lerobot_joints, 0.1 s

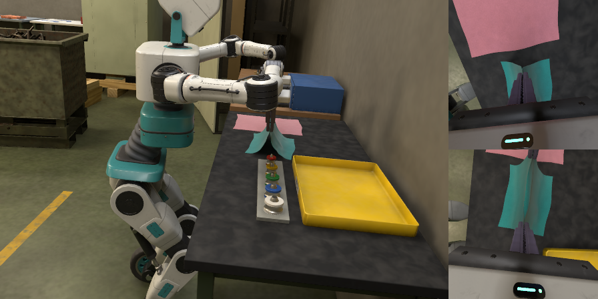R joints 96 36 -88 113 -86 70 1, 429 -22 115, 13 38 -92, 97 -24 4, 3. L joints 102 38 -93 100 -85 94 -42, 477 178 113, 6 7 -100, 97 -24 4, 2. Torso joints 281. Base. Camera 122 -1426 567, 9 93 -36, 100 -7 7
{"right_j1.pos": 96.0, "right_j2.pos": 35.9, "right_j3.pos": -88.1, "right_j4.pos": 113.1, "right_j5.pos": -85.9, "right_j6.pos": 69.9, "right_j7.pos": 1.2, "right_grip.pos": 2, "left_j1.pos": 101.7, "left_j2.pos": 37.9, "left_j3.pos": -93.4, "left_j4.pos": 99.7, "left_j5.pos": -85.2, "left_j6.pos": 93.9, "left_j7.pos": -42.0, "left_grip.pos": 2, "t1.pos": 281.0, "forward.pos": 0.0, "left.pos": 0.0, "turn_left.pos": 0.0}

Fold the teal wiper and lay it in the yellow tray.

{"right_j1.pos": 101.1, "right_j2.pos": 35.2, "right_j3.pos": -85.6, "right_j4.pos": 112.7, "right_j5.pos": -82.6, "right_j6.pos": 73.3, "right_j7.pos": 4.1, "right_grip.pos": 4, "left_j1.pos": 106.5, "left_j2.pos": 36.2, "left_j3.pos": -92.3, "left_j4.pos": 97.5, "left_j5.pos": -82.8, "left_j6.pos": 97.3, "left_j7.pos": -44.6, "left_grip.pos": 1, "t1.pos": 281.7, "forward.pos": 0.0, "left.pos": 0.0, "turn_left.pos": 0.0}
